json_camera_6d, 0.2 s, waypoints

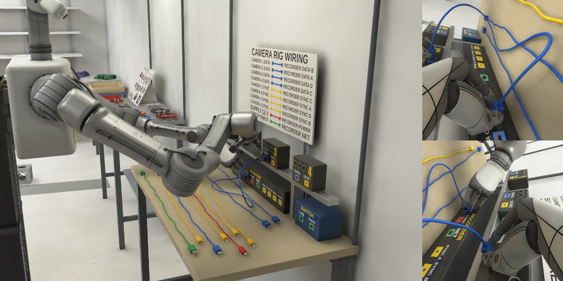R 180 60 1591, 59 67 46, -35 -30 89, 3, tips 16 37 134, 17 64 135, 7 48 68, -11 47 60. L 124 143 1773, 62 69 36, -34 -18 92, 3, tips 16 -38 134, 17 -65 136, 7 -49 68, -11 -46 60. Base. Camera 652, 0 -96 -27
{"right": {"position": [0.180, 0.060, 1.591], "rotation": [-0.729, 0.682, -0.057, -0.349, -0.298, 0.888], "gripper": 0.003, "thumb": [0.016, 0.037, 0.134], "index": [0.017, 0.064, 0.135], "middle": [0.007, 0.048, 0.068], "ring": [-0.011, 0.047, 0.060]}, "left": {"position": [0.124, 0.143, 1.773], "rotation": [-0.705, 0.699, -0.117, -0.336, -0.183, 0.924], "gripper": 0.003, "thumb": [0.016, -0.038, 0.134], "index": [0.017, -0.065, 0.136], "middle": [0.007, -0.049, 0.068], "ring": [-0.011, -0.046, 0.060]}, "base": [0.000, 0.000, 0.000]}

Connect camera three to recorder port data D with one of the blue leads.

{"right": {"position": [0.180, 0.060, 1.591], "rotation": [-0.729, 0.682, -0.058, -0.349, -0.299, 0.888], "gripper": 0.000, "thumb": [0.020, 0.073, 0.117], "index": [0.024, 0.029, 0.116], "middle": [0.007, 0.048, 0.068], "ring": [-0.011, 0.047, 0.060]}, "left": {"position": [0.123, 0.144, 1.772], "rotation": [-0.706, 0.698, -0.118, -0.335, -0.183, 0.924], "gripper": 0.000, "thumb": [0.021, -0.074, 0.117], "index": [0.024, -0.029, 0.117], "middle": [0.007, -0.049, 0.068], "ring": [-0.011, -0.046, 0.061]}, "base": [0.000, 0.000, 0.000]}
